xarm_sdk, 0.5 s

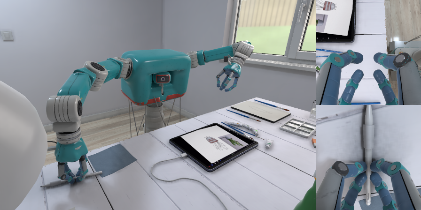R 554 -638 12, 0 -4 -100, -54 84 -3, 11, tips 0 -12 123, 12 0 123, 0 12 122, -12 0 122. L 495 79 158, 0 -61 -79, -72 -55 43, 27, tips 0 20 123, 20 0 123, 0 -20 123, -21 0 123. Camera 1047 -682 403, -77 53 -36, 56 83 0
right.set_servo_cartesian([553.9, -637.6, 11.8, -178.2, -1.3, -147.6])
right.set_gripper_position(71)
right.move_thumb(0.0, -11.8, 122.7)
right.move_index(12.3, 0.0, 122.7)
right.move_middle(0.0, 12.1, 122.3)
right.move_ring(-12.0, 0.0, 122.3)
left.set_servo_cartesian([495.0, 78.8, 158.2, 151.6, -26.0, -39.0])
left.set_gripper_position(182)
left.move_thumb(0.0, 20.0, 123.3)
left.move_index(20.0, 0.0, 122.9)
left.move_middle(0.0, -20.4, 123.4)
left.move_ring(-20.5, 0.0, 123.4)

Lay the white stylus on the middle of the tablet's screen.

right.set_servo_cartesian([553.9, -637.5, 17.1, -178.3, -1.3, -147.5])
right.set_gripper_position(0)
right.move_thumb(0.0, -6.0, 120.0)
right.move_index(3.4, 0.0, 118.7)
right.move_middle(0.0, 3.2, 118.3)
right.move_ring(-3.2, 0.0, 118.3)
left.set_servo_cartesian([495.5, 78.2, 158.0, 151.6, -25.9, -39.1])
left.set_gripper_position(181)
left.move_thumb(0.0, 19.9, 123.2)
left.move_index(20.3, 0.0, 123.0)
left.move_middle(0.0, -20.0, 123.2)
left.move_ring(-20.2, 0.0, 123.2)
